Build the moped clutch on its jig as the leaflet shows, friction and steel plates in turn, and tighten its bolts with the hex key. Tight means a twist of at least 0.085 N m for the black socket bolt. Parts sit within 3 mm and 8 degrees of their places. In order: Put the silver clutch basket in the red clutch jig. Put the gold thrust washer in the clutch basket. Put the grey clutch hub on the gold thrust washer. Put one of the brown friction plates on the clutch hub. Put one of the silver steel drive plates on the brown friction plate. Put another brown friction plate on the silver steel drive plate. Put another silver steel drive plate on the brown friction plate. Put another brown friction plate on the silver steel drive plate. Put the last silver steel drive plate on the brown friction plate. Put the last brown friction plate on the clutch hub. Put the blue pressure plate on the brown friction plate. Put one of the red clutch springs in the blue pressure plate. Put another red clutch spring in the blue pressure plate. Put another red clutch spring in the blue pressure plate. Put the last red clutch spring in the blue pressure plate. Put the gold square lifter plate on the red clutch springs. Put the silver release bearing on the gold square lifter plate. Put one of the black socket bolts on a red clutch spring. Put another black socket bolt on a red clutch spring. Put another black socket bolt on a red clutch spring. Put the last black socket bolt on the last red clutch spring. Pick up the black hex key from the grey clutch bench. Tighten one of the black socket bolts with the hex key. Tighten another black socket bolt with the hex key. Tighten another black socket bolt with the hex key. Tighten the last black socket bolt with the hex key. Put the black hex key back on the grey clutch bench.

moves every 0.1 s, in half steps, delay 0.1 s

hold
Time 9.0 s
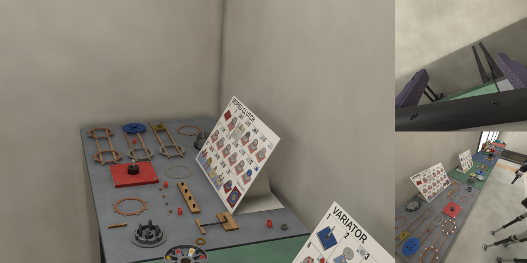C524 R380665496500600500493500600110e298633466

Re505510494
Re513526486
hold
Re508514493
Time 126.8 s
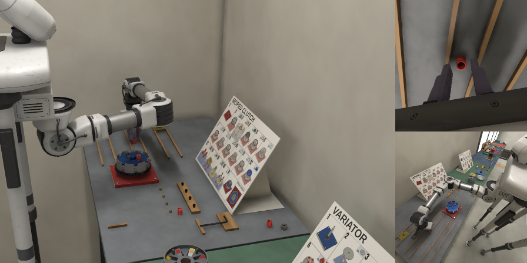C524 R438723732500600500574500568030e473660649

R500512500
hold
hold
R500500500500500500483
hold
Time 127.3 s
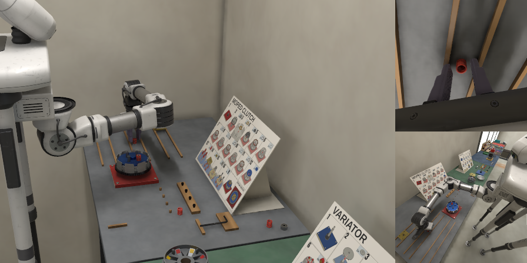C524 R438725732500600500574500568030e474661648

hold
hold
hold
hold
R500480496500500500497
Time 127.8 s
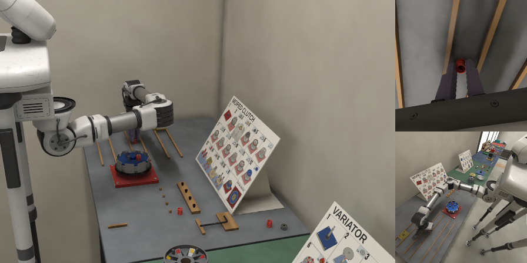C524 R438725732500600500574500568016e474661648

R501458489
R502444459
R500440425
R502444397
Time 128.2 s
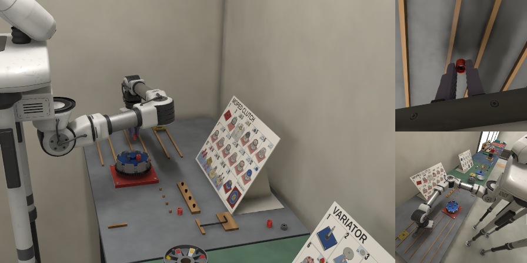C524 R438718729500600501574500568015e475657645

R502448384
R503454377
R502460375e523482387
R503464373e516488382
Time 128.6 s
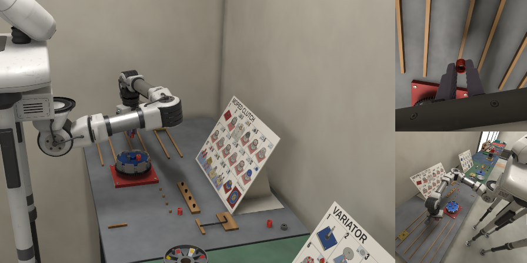C524 R439707705500600501574499568015e483650624

R502468370e507494382
R501474372
R502484379
R502500408
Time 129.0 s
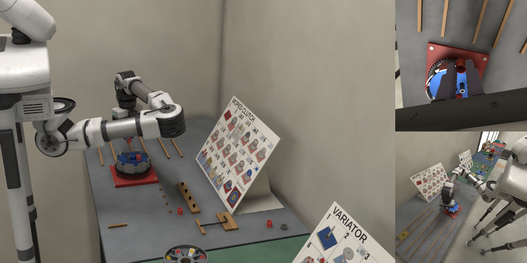C524 R440700678500600501573499568015e485649598

R500512440
R500512471
hold
hold
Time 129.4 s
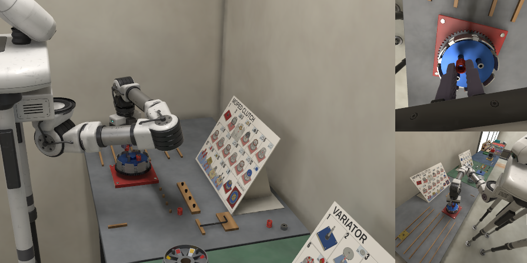C524 R441701663500600500573500568015e483651583

hold
hold
R500502500
R500504500
R500504500
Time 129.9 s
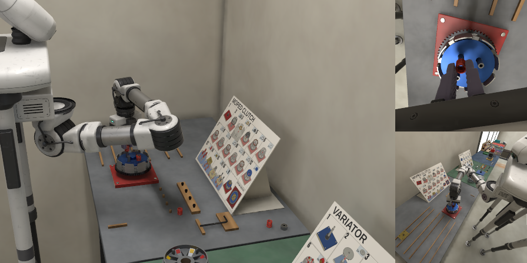C524 R441701663500600500574500568015e483651583

R500504500
R500504500
R500504500
R500504500
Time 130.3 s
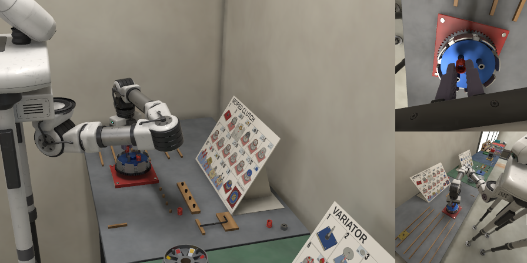C524 R441702663500600500574500568015e483651583

R500506500
R500508500
R500508500
R500510500
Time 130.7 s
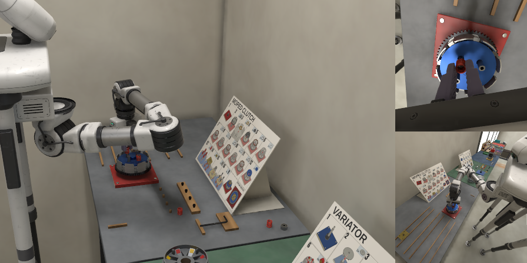C524 R441704663500600500574500568015e483652583

R500510500
R500510500
R500510500
R500510500
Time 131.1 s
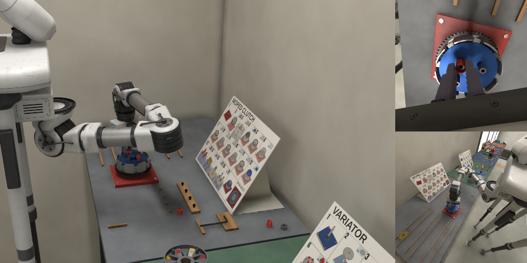C524 R441706663500600500574500568015e483653583

R500508500
R500506500
hold
hold
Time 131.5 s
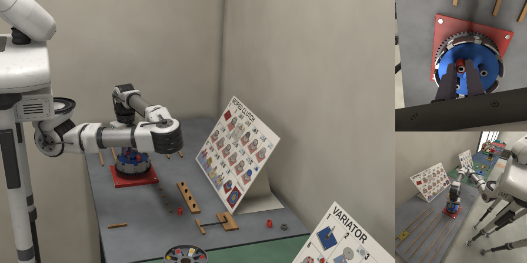C524 R441707663500600500574500568015e484653583

hold
R501500498500500500507
hold
R500500500
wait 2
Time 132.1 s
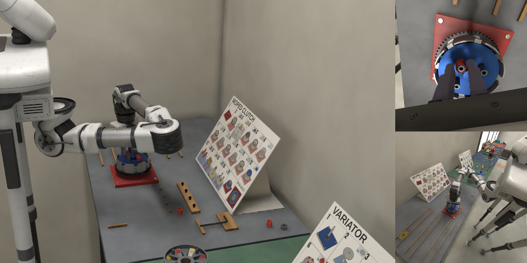C524 R441707663500600500574500568022e484654583

hold
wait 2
R504484495
R512468484500500500508
R532470456
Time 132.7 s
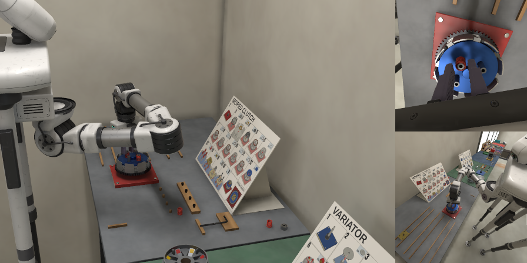C524 R442705662500600500574500568022e483653583

R554482428
R570494409e451532379
R577504399e435532372
R578510396e417502372
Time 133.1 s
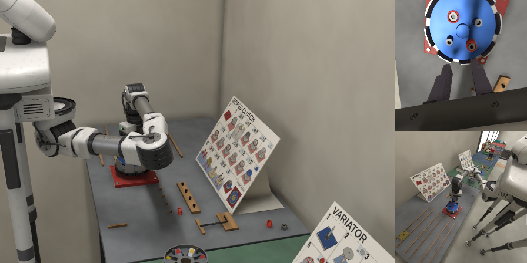C524 R454702647500600500574500568030e477655563

R578514396497502501500e415502389
R578518396e418518408
R578524397
R578528397
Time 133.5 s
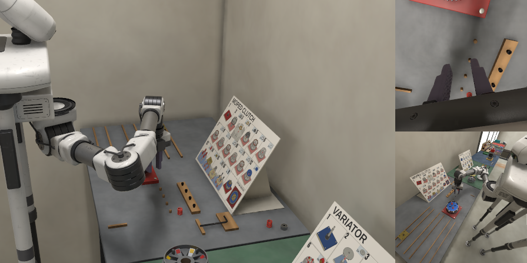C524 R471705625499600500574501567030e459659538

R577534399
R574542405
R566548416
R546548440
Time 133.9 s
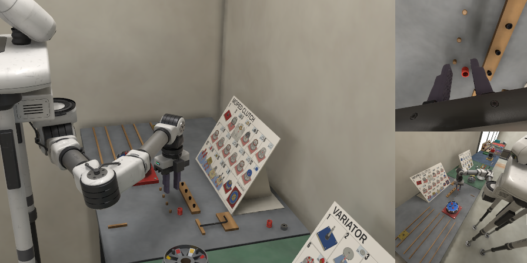C524 R487713604499600500574500567030e444665526

R528542465
R513524486
R504508497
hold
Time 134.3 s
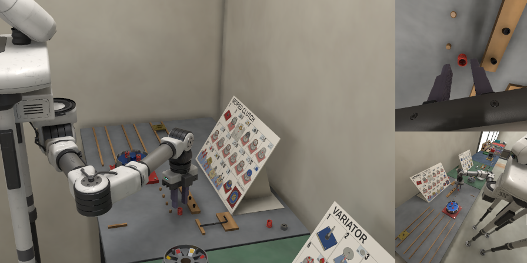C524 R493720597500600500574500567030e440669524

hold
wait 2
R501510503
R503522504
R502526501
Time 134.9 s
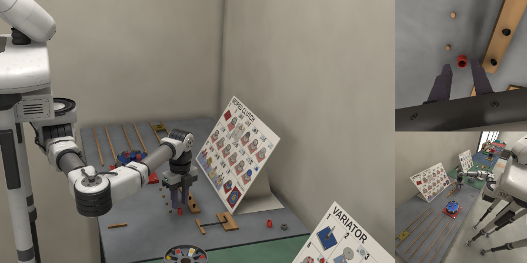C524 R493722597500600500574500567030e440670524

R500520500
R500512500
hold
hold
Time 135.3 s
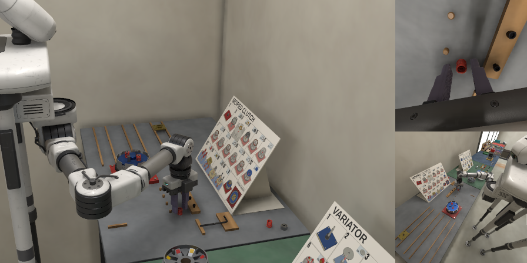C524 R493725597500600500574500567030e440672524

R500498500500500500482
hold
R500500500
hold
hold
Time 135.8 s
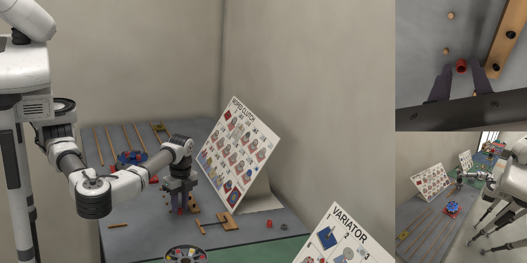C524 R493725597500600500574500567026e440672524

hold
hold
R500500500500500500496
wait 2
R499482502e502498501
R495462506e505488503
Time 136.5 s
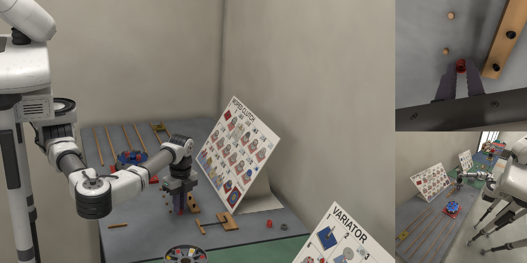C524 R493725597500600500574500567016e440672524

R478450527e513482506
R458448551e524474514
R441450572
R430454582
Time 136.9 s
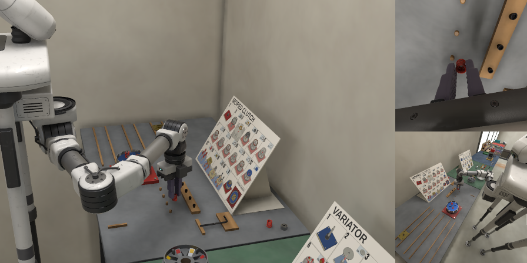C524 R487714605500600499574500567016e443668525

R427458587
R427464589
R426468591
R423470592
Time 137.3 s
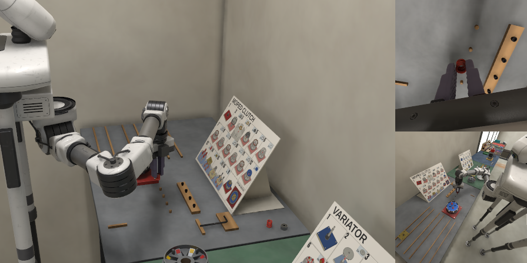C524 R471706623500600499574501567016e454661533

R422472594502500501500
R422476594
R425482593
R428492586502500501500
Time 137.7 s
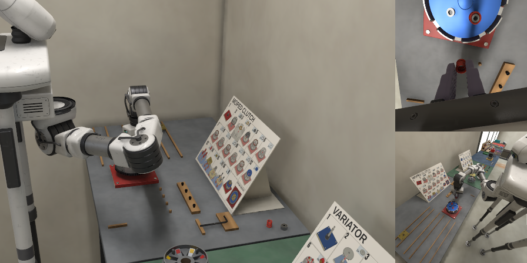C524 R454700643500600499574500567016e470652551

R448504564
R468512540
R484510519
R495504506
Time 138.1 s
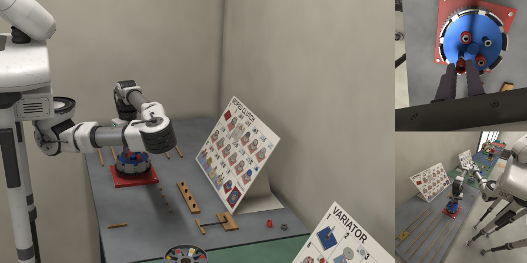C524 R443701654500600499574500567016e479647570

hold
hold
R502500501
R501502503497500501500
hold
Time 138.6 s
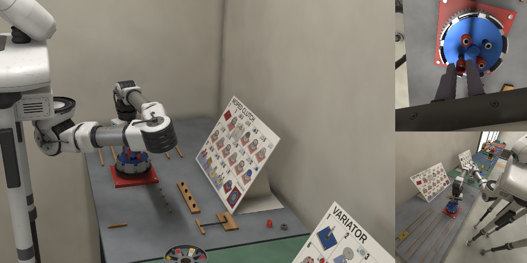C524 R443701655500600500574501567016e479647571

R500502500
R501504498
R500504500
R500504500
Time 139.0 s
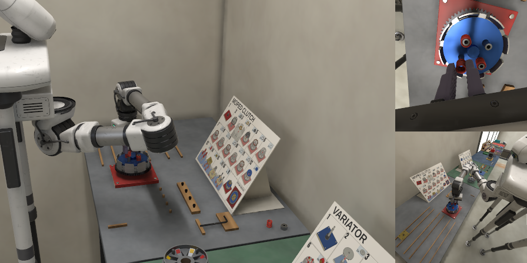C524 R443702655499600499574501567016e479647572

R500504500
R500506500
R500508500
R500508500
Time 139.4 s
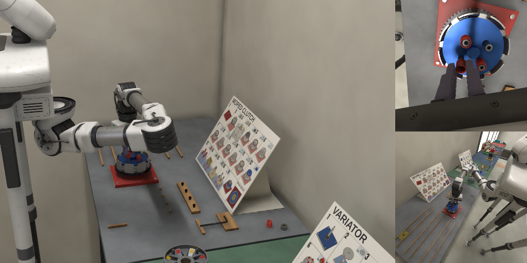C524 R443703655499600499574501567016e479647572

R500510500
R500510500
R500510500
R500510500
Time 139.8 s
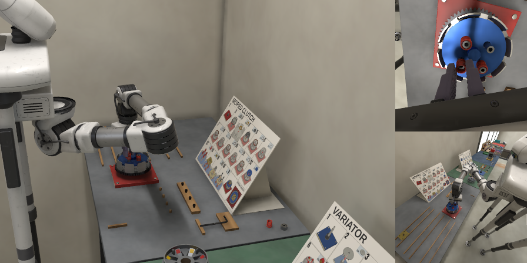C524 R443705655499600499574501567016e480648572

R500510500
R500508500
R500506500
hold
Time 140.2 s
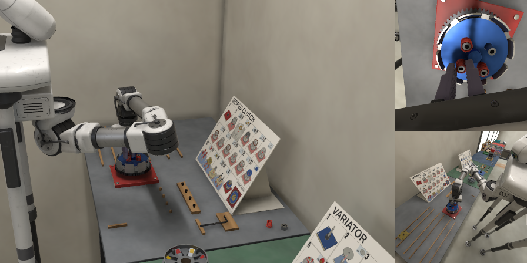C524 R443707655499600499574501567016e480649572

hold
hold
R500500500500500500510
R500500500500500500507
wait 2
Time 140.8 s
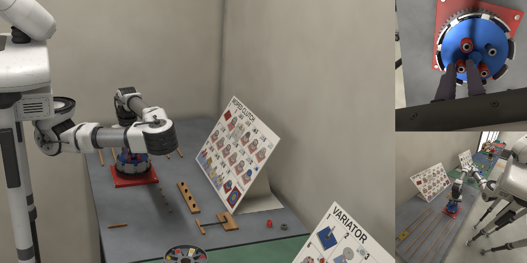C524 R443707655499600499574501567023e480649572

hold
hold
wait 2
R504486495
R512474488500500500507
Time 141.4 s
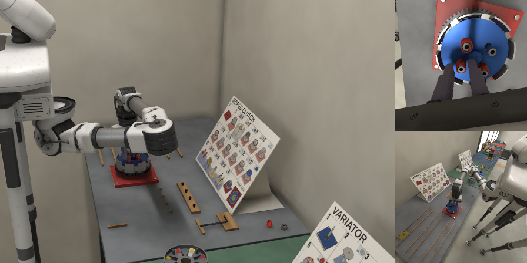C524 R443707655499600499574502567023e480649572

R535474468500494500500
R559484446500488500500
R576492428500484500500
R587498420500480500500
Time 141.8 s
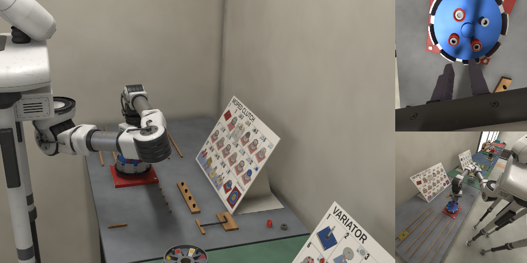C524 R453703646499600499570501571030e475650562

R592504418500478500500e441546410
R592506418500476500500e439520424
R594508419498476499500e440490436
R595508417498476499500
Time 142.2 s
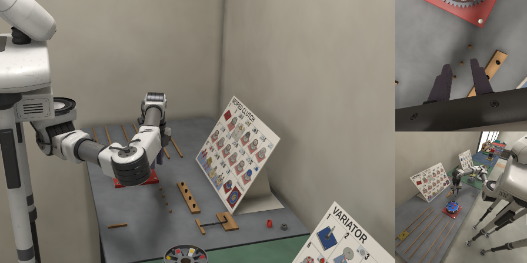C524 R473703629499600500557501582030e463657542

R594510419500476500500
R595512421500478500500
R596514424499480497500
R598514425499480497500
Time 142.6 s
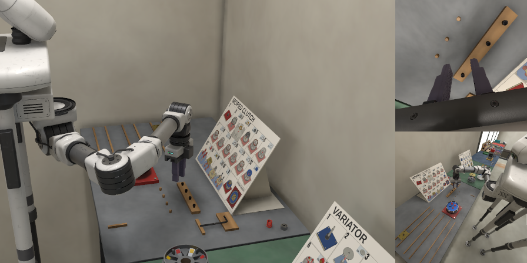C524 R494705612499600500543500590030e453659533

R599516427500482500500
R601518428500484500500
R602518431498488499500
R604518434499490497500
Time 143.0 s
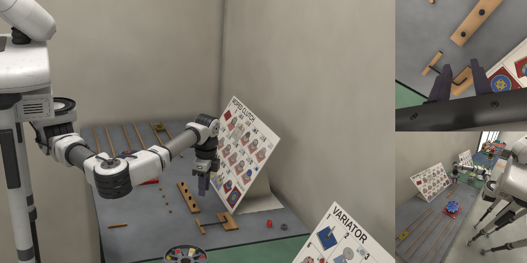C524 R515709596499600500531500595030e452661532

R606520440499492497500
R607522442498496499500
R612524451
R614526461
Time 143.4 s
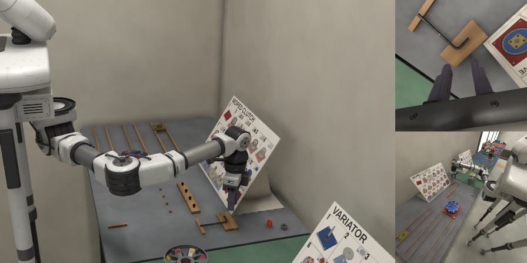C524 R538713583499600500527500596030e458662537

R612528483
R605530503
R579526520
R551518529
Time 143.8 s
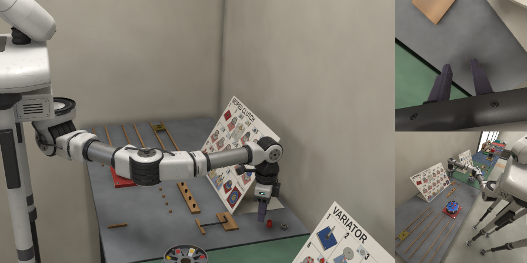C524 R561719580499600500527500596030e472664554

R525508523
hold
hold
hold
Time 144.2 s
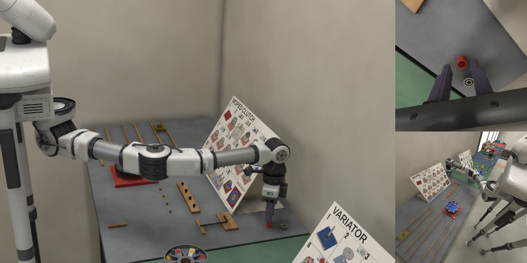C524 R565720583500600500527500596030e477664562

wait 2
R502500501
hold
R501500503
hold
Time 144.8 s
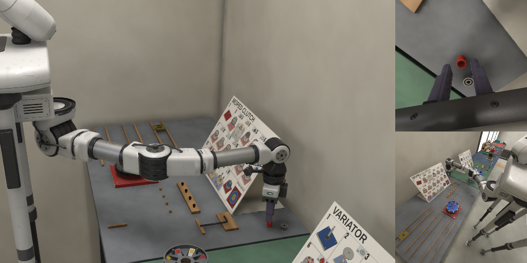C524 R565720584500600500527500596030e477664562

hold
hold
R503510499
R503520499
R502524501
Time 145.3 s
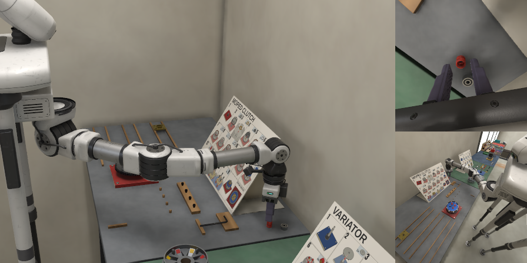C524 R566721584500600500527500596030e477665563

R500518500
R500510500
hold
hold
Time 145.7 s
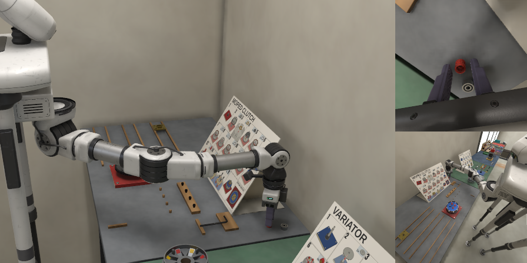C524 R566725584500600500527500596030e477667563

R500500500500500500483
hold
hold
hold
hold
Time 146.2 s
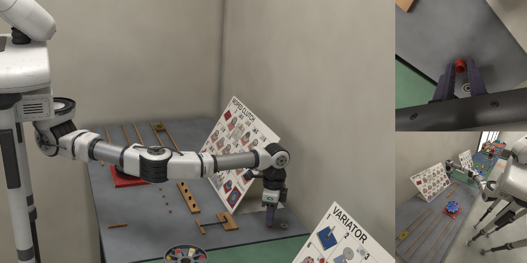C524 R566725584500600500527500596015e477667563

hold
R500500500500500500497
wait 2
R499484497
R494466495
R470456484
